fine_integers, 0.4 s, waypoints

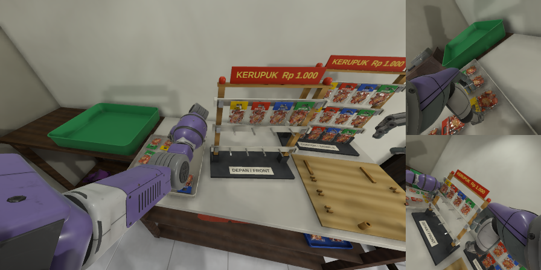R 615 -242 1043, 23 36 -91, 48 77 42, 30, tips 15 24 124, 21 69 125, 3 69 125, -12 70 121. L 584 408 775, 0 0 -100, 32 -95 0, 56, tips 15 -11 124, 24 -82 125, 7 -83 125, -10 -40 66. Base. Head 29 40. Camera 175 42 1271, 67 37 -64, 49 -87 0
61548,-24177,104294,8102,28395,6273,3007,1466,2429,12396,2100,6924,12511,346,6948,12527,-1229,6976,12142,58404,40799,77500,-30985,-5092,67,5639,1492,-1104,12413,2384,-8217,12487,668,-8269,12482,-1006,-4029,6571,0,0,0,5109,6999

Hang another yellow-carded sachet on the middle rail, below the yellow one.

61564,-24199,104283,8101,28396,6274,3006,1460,2352,12397,2100,6993,12556,348,6963,12533,-1281,6969,12197,60208,41755,74441,-30972,-4919,-63,5619,1499,-1146,12410,2396,-8198,12489,666,-8282,12485,-1004,-4039,6539,3,-7,0,5123,6989
